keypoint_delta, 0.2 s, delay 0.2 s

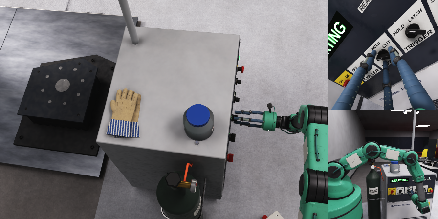R 172 1904 797, -99 0 16, 16 0 99, 44. Camera 2698, -10 91 41, 99 11 0

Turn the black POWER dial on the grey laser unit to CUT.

R498500500506501532496501469
